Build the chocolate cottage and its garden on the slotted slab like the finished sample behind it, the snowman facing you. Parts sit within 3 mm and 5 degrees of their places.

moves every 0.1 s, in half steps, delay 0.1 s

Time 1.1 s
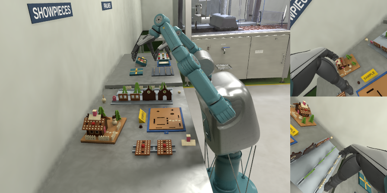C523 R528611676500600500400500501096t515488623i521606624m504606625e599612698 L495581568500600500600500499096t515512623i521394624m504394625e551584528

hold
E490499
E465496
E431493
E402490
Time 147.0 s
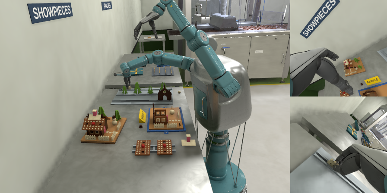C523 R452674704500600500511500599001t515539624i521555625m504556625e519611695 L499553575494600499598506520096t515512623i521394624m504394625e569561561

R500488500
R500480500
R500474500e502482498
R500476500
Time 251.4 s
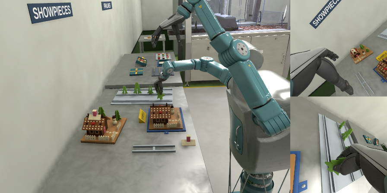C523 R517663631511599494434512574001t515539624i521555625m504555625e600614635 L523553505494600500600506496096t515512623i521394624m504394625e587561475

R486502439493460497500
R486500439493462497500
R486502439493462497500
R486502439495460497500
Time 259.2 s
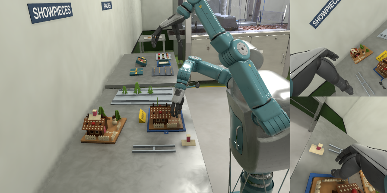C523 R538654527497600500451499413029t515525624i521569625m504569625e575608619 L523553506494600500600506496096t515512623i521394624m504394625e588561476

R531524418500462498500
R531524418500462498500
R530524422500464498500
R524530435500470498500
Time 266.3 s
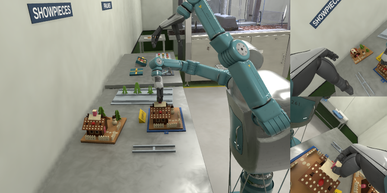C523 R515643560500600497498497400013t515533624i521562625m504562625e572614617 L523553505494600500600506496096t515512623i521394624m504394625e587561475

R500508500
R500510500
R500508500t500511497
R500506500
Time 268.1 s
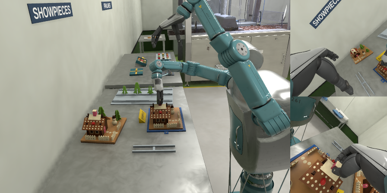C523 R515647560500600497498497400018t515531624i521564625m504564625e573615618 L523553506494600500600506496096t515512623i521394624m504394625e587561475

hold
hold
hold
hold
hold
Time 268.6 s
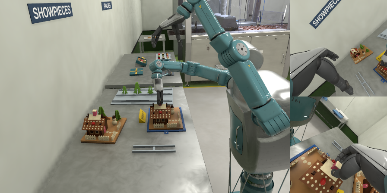C523 R515647560500600497498497400029t515525624i521569625m504569625e573615618 L523553505494600500600506496096t515512623i521394624m504394625e587561475

R500496500
R500486500e502486500
R500472500
R500460500
R500452502
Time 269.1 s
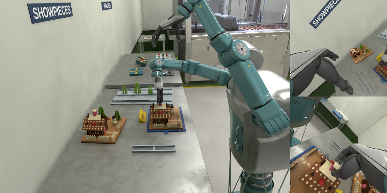C523 R515643560500600497498497400029t515525624i521569625m504569625e573613617 L523553506494600500600506496096t515512623i521394624m504394625e587561475

R500456502
R500466500
R500478500
R500490500
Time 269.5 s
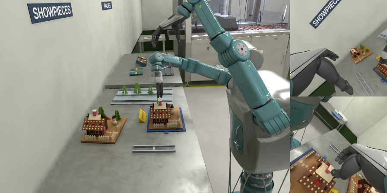C523 R515634560500600497498497400029t515525624i521569625m504569625e572609616 L523553505494600500600506496096t515512623i521394624m504394625e587561475

hold
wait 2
B499496502
B499488506
B499479512
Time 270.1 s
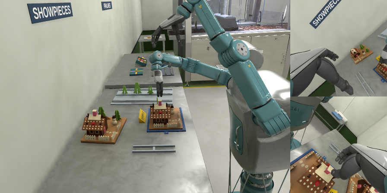C523 R515634560500600497498497400029t515525624i521569625m504569625e571609616 L523553505494600500600506496096t515512623i521394624m504394625e587561475

B498471516
B497464521
B497457525
B497451528
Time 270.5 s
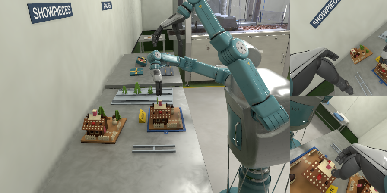C523 R514634565501600497503497400029t515525624i521569625m504569625e567609624 L525553511494600500600506500096t515512623i521394624m504394625e590561484

B497445531
B497440534
B497436537
B497433538
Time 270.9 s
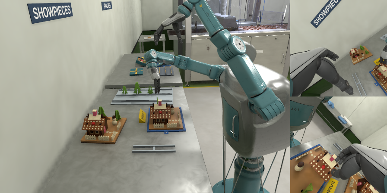C523 R510634576501600497512497401029t515525624i521569625m504569625e558609639 L526553523494600499599506510096t515512623i521394624m504394625e594561502

B496431539
B496430540
B497429541
B497430540
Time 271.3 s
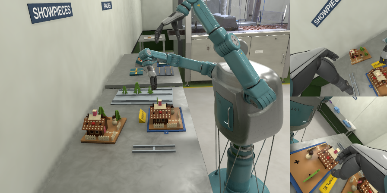C523 R505634590501600497524497403029t515525624i521569625m504569625e545609658 L527553539494600499597506521096t515512623i521394624m504394625e596561526

B497433539
B497436537
B497439534
B497444532
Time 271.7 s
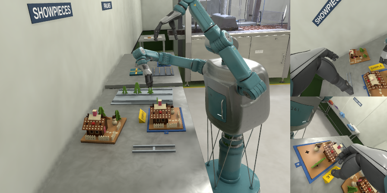C523 R498634602501600497535497407029t515525624i521569625m504569625e529609674 L525553554494600498594506533096t515512623i521394624m504394625e596561549

B497450529
B497456525
B497463521
B498471517
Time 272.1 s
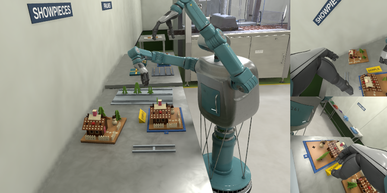C523 R491634610502600497544497410029t515525624i521569625m504569625e516609685 L523553566495600497591506541096t515512623i521394624m504394625e594561567

B498479512
B499487508
B500494503
hold
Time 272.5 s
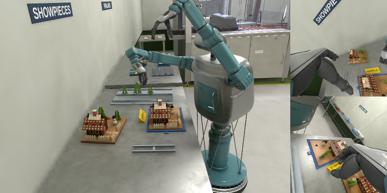C523 R488634614502600497547497412029t515525624i521569625m504569625e510609690 L522553571495600497589506545096t515512623i521394624m504394625e592561575

hold
hold
hold
hold
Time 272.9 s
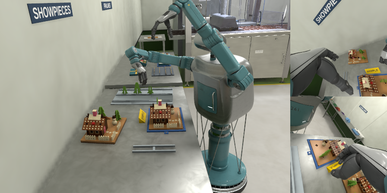C523 R488634614502600498547497412029t515525624i521569625m504569625e510609690 L522553571495600497589506545096t515512623i521394624m504394625e592561575

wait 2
R499500502t501505500i500496500m500495500
R497502508501502498500
R491506520501506496500m500495500
R485512535502510494500t500503500i500496500m500496500
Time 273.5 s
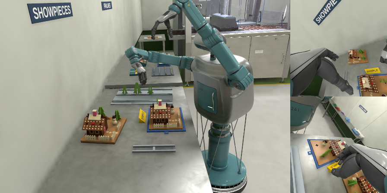C523 R487635616503600498546497411020t515529624i521565625m504565625e510610691 L522553571495600497589506545096t515512623i521394624m504394625e592561575

R475520557503516491500t500503500m500497500
R465528577503522486500t500499500i500501500m499500500
R461532590504526484500t500503499i500499499m500498499
R459534596504526482500t500501500i500499500m500499500e517514547
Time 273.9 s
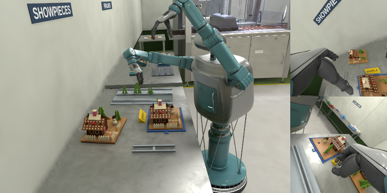C523 R482639628510599499534495406017t515531624i521564625m504563625e512612697 L522553571495600497589506545096t515512623i521394624m504394625e592561575

R458534597506526483500t500502500e516510538
R458536597506526483500t500506499i499496500m500498500e512510530
R458536597506528483500t501511497i499493498m500496499
R458536597506528483500t500499500i500501500m500499500
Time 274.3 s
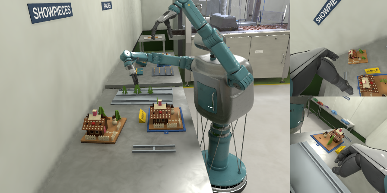C523 R474646648522597499515496401010t515535623i521561625m504560625e515615706 L522553571495600497589506545096t515512623i521394624m504394625e592561575

R459538596506526483500t499495502i501502501m500502501
R461538590506524485500t499493502m500503501
R469538574505520487500
R476538555503516491500
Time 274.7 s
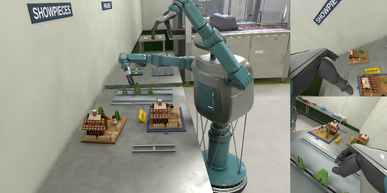C523 R466654668534594497496498400013t515533624i522561625m504561625e516618708 L522553571495600497589506545096t515512623i521394624m504394625e592561576

R485534535504510495500
R491524518503504497500
R495514507
R498506499500500500500
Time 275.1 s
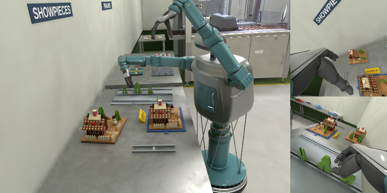C523 R464660674537593496490500401014t515532624i522561625m504562626e515621705 L522553571495600497589506545096t515512623i521394624m504394625e592561576

R500502500
hold
R500500500
hold
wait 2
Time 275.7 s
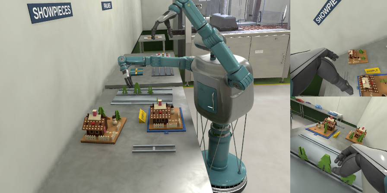C523 R464661674537593496490500401014t515532624i522561625m504562626e515621705 L522553571495600497589506545096t515512623i521394624m504394625e592561576

R502504501
R506514500
R511526500
R517540500e515510529
R522550499
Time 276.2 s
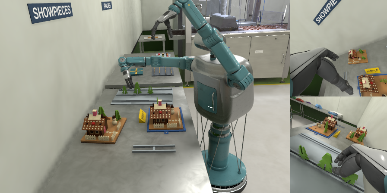C523 R465663674537593496490500401014t515532624i522561625m504562626e516622707 L522553571495600497589506545096t515512623i521394624m504394625e592561576

R520548499
R515538499
R509522499
hold
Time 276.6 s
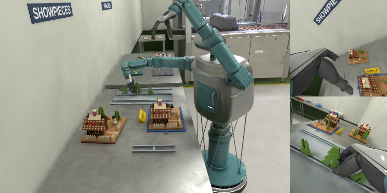C523 R469673674537593496490500401014t515532624i522561625m504562626e519625712 L522553571495600497589506545096t515512623i521394624m504394625e592561574

R500502500
hold
R500500500t500505500i500495500m500494500
hold
Rt500505500i500495500m500494500
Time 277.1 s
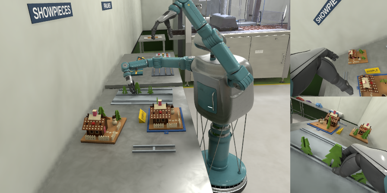C523 R469674674537593496490500401012t515533624i522560625m504561626e519626713 L522553571495600497589506545096t515512623i521394624m504394625e592561574

Rt500504500i499494500m500494500
Rt500504500m500494500
Rt500501499i500499499m500499499
Rt501506498i500497498m500499498
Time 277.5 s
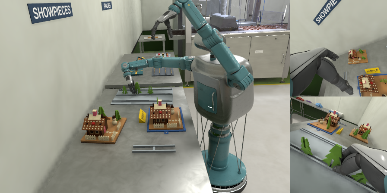C523 R469674674537593496490500401003t515536625i521555626m504554627e519625713 L522553571495600497589506545096t515512623i521394624m504394625e592561574

Rt501510496i500495497m500498497
hold
R500498500m500497499
R500492500
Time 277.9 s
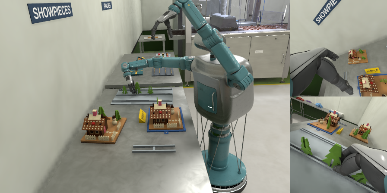C523 R469674674537593496490500401001t515538624i521555625m504554625e519626713 L522553571495600497589506545096t515512623i521394624m504394625e592561574

R500482500m501496499
R500476500
R500474500
R500480500
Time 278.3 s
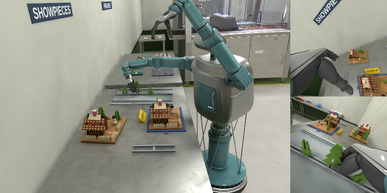C523 R469670674537593496490500401001t515538624i521555625m504554626e519624713 L522553571495600497589506545096t515512623i521394624m504394625e592561574

R500488500
R500494500
hold
hold
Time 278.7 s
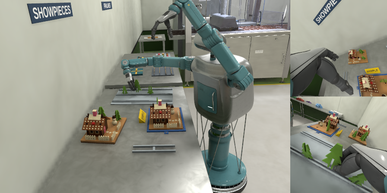C523 R469668674537593496490500401001t515538624i521555625m504554626e519624713 L522553571495600497589506545096t515512623i521394624m504394625e592561574

hold
R501500498
R502498494
R509492482
R517486466
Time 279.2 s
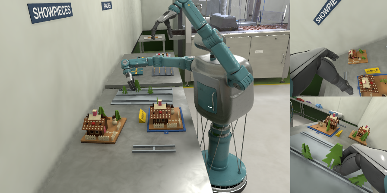C523 R469667673537593496490500401001t515538624i521555625m504554626e519624713 L522553571495600497589506545096t515512623i521394624m504394625e592561574

R527478444500498500500
R534474425497498501500
R541472411497498501500e502488505
R546472404498498499500 Le502500505
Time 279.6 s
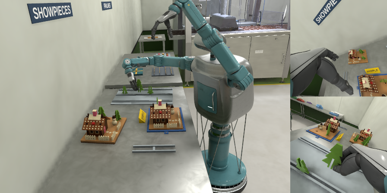C523 R476662658537593496491499400001t515538624i521555625m504554626e521622715 L522553571495600497589506545096t515512623i521394624m504394625e592561574

R547470400496496499500
R547472402
R547472402497498501500
R547472400497498501500
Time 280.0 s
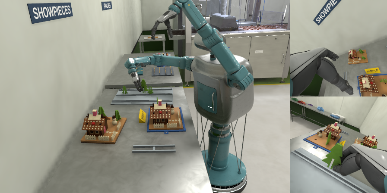C523 R485657640537593496493498400001t515538624i521555625m504554626e519621713 L522553571495600497589506545096t515512623i521394624m504394625e592561575

R547472400496496500500e478486462
R547472402
R547472402498498499500
R547472402498498499500
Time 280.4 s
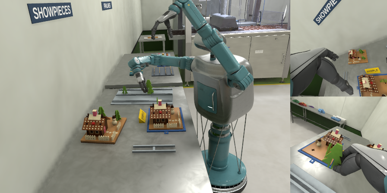C523 R496650616537593495495497400001t515538624i521555625m504554626e514618703 L522553571495600497589506545096t515512623i521394624m504394625e592561575

R545474406497498501500
R541476411496498500500e481480442
R536482424
R528490442498498499500
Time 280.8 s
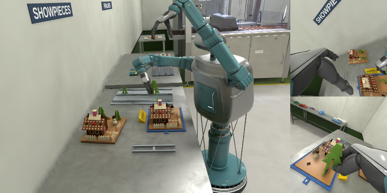C523 R503646600537593494497495400001t515538624i521555625m504554626e510615693 L522553571495600497589506545096t515512623i521394624m504394625e592561574

R517500466
R508504484
R502506494
hold
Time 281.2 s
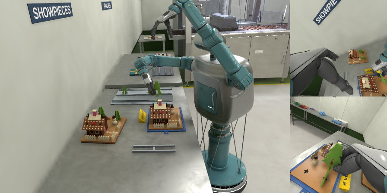C523 R507646593537593494498495400001t515538624i521555625m504554626e509614687 L522553571495600497589506545096t515512623i521394624m504394625e592561574

hold
R500500500
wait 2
R500502500
R499504502497500501500 Le504498508
R499512502
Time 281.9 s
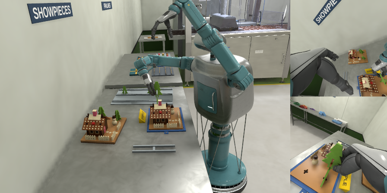C523 R507647593536593494498494400001t515538624i521555625m504554626e509615687 L522553570495600497589506545096t515512623i521394624m504394625e592561574

R499518502
R500528500
R499536497
R500542500
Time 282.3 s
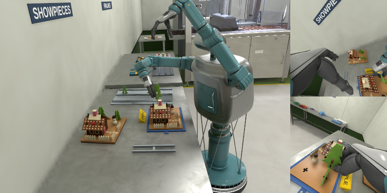C523 R506651593536593493498494400001t515538624i521555625m504554626e509617688 L522553571495600497589506545096t515512623i521394624m504394625e592561575

R500542500
R500536500
R500530500
R500522500
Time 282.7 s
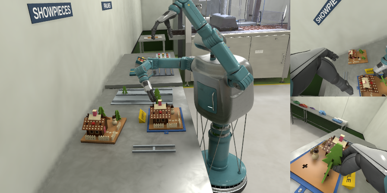C523 R506659593536593493498494400001t515538624i521555625m504554626e509621688 L522553571495600497589506545096t515512623i521394624m504394625e592561575

R500518500e500500500
R500514500
R500508500
Rt501508498i499495499m500495498
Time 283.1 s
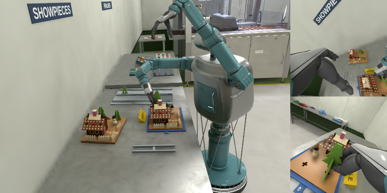C523 R506663593536593493498494400001t515538624i521555625m504554626e509622688 L522553571495600497589506545096t515512623i521394624m504394625e592561575

R500502500
hold
hold
hold
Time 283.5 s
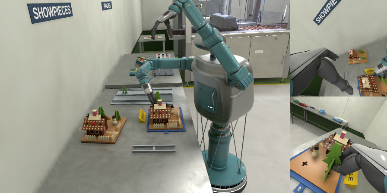C523 R506663593536593493498494400001t515537624i521555626m504553625e509622688 L522553571495600497589506545096t515512623i521394624m504394625e592561575

hold
R499502502501498498500
R499512502499496497500
R500520500
R500528500
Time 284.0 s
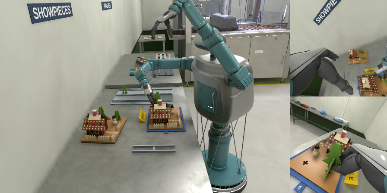C523 R506665593537593494499493400001t515537624i521555626m504553625e509623688 L522553571495600497589506545096t515512623i521394624m504394625e592561575

R500530500498500499500
R499526502
R497520501
R498510499
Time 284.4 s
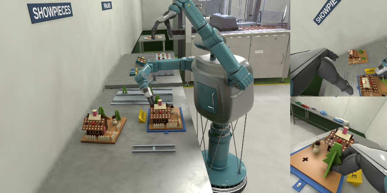C523 R506670593538592493500492400001t515537624i521555626m504553625e509626688 L522553571495600497589506545096t515512623i521394624m504394625e592561575

R500504500
hold
hold
hold
R501502498498496499500t499508497i500495498m500497498
